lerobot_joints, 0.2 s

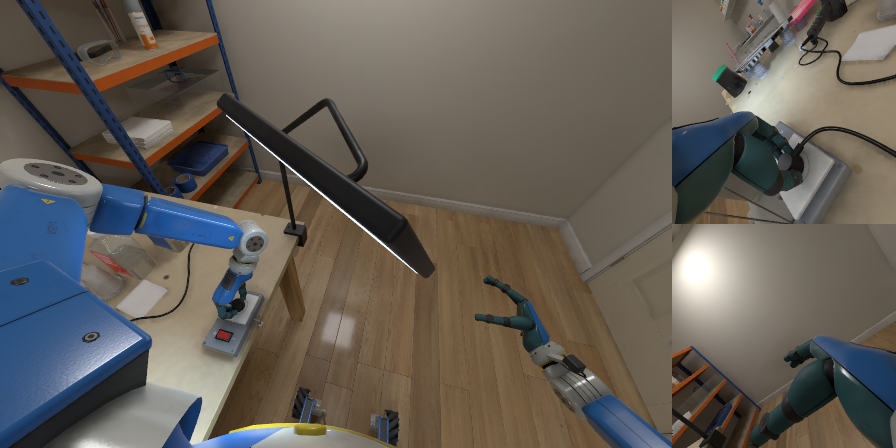R joints -10 58 -29 93 22 31 111, 474 -293 131, 37 93 -9, 93 -37 1, 96, tips 15 -12 123, 21 106 124, 4 106 125. L joints 64 66 -104 101 -85 80 25, 358 346 56, 0 1 -100, 94 -34 0, 24, tips 16 -25 124, 22 -64 125, 5 -65 125. Torso joints 679. Base. Camera 126 12 709, 66 14 -74, 21 -98 0
{"right_j1.pos": -10.1, "right_j2.pos": 58.1, "right_j3.pos": -28.6, "right_j4.pos": 92.8, "right_j5.pos": 21.8, "right_j6.pos": 30.7, "right_j7.pos": 110.6, "right_grip.pos": 100, "right_thumb_x.pos": 15.0, "right_thumb_y.pos": -12.0, "right_thumb_z.pos": 123.1, "right_index_x.pos": 21.2, "right_index_y.pos": 105.6, "right_index_z.pos": 124.3, "right_middle_x.pos": 4.0, "right_middle_y.pos": 106.3, "right_middle_z.pos": 125.3, "left_j1.pos": 64.1, "left_j2.pos": 66.4, "left_j3.pos": -104.2, "left_j4.pos": 101.2, "left_j5.pos": -84.7, "left_j6.pos": 79.6, "left_j7.pos": 25.1, "left_grip.pos": 26, "left_thumb_x.pos": 15.7, "left_thumb_y.pos": -25.0, "left_thumb_z.pos": 124.4, "left_index_x.pos": 21.9, "left_index_y.pos": -64.4, "left_index_z.pos": 125.3, "left_middle_x.pos": 4.5, "left_middle_y.pos": -64.7, "left_middle_z.pos": 125.0, "t1.pos": 678.8, "forward.pos": 0.0, "left.pos": 0.0, "turn_left.pos": 0.0}

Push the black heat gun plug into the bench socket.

{"right_j1.pos": -9.9, "right_j2.pos": 58.1, "right_j3.pos": -28.6, "right_j4.pos": 93.1, "right_j5.pos": 21.8, "right_j6.pos": 30.1, "right_j7.pos": 110.7, "right_grip.pos": 100, "right_thumb_x.pos": 15.0, "right_thumb_y.pos": -12.0, "right_thumb_z.pos": 123.1, "right_index_x.pos": 21.2, "right_index_y.pos": 105.6, "right_index_z.pos": 124.3, "right_middle_x.pos": 4.0, "right_middle_y.pos": 106.3, "right_middle_z.pos": 125.3, "left_j1.pos": 63.4, "left_j2.pos": 65.7, "left_j3.pos": -104.3, "left_j4.pos": 100.0, "left_j5.pos": -84.6, "left_j6.pos": 78.9, "left_j7.pos": 24.4, "left_grip.pos": 9, "left_thumb_x.pos": 19.0, "left_thumb_y.pos": -59.5, "left_thumb_z.pos": 111.4, "left_index_x.pos": 20.0, "left_index_y.pos": -41.5, "left_index_z.pos": 116.4, "left_middle_x.pos": 5.0, "left_middle_y.pos": -53.2, "left_middle_z.pos": 120.9, "t1.pos": 677.5, "forward.pos": 0.0, "left.pos": -0.1, "turn_left.pos": 0.0}
